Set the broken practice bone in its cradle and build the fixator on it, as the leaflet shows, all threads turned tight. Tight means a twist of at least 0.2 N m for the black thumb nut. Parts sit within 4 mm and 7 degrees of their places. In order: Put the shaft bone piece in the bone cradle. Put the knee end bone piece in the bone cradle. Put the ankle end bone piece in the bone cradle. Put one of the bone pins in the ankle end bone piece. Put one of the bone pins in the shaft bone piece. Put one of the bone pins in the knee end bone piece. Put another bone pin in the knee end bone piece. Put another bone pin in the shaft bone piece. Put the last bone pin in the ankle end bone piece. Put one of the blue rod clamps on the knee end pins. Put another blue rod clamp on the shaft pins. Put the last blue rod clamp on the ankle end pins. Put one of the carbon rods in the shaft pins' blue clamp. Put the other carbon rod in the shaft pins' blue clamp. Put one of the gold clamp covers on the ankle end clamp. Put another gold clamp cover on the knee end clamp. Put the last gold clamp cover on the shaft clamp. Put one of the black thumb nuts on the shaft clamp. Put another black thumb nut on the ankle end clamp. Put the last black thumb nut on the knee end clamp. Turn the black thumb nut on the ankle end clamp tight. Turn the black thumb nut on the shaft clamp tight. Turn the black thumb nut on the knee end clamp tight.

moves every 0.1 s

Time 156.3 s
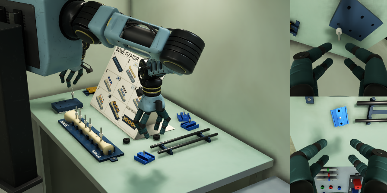C522 R508670583500600500585500552043t519471631i519530632m481529631r481471631e525583516 L416676724463591520452500412024t518520631i519480631m481480631r481520631e377580695

L499506499
L499512498
L499519498
L500521499500500500500
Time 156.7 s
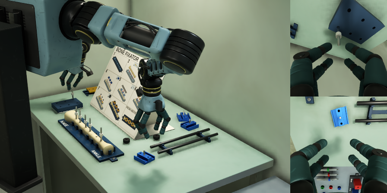C522 R508670583500600500585500552043t519471631i519530632m481529631r481471631e525583516 L416681723463591520452500412024t518520631i519480631m481480631r481520631e378582695

L499521499
L500519500
L499514499
L499510499
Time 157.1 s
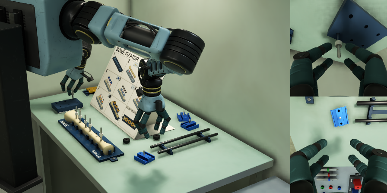C522 R508670583500600500585500552043t519471631i519530632m481529631r481471631e525583516 L416687723463591520452500412024t518520631i519480631m481480631r481520631e381586694

L499505499
hold
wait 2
Lt500490500i500510500m500505500r500490500
hold
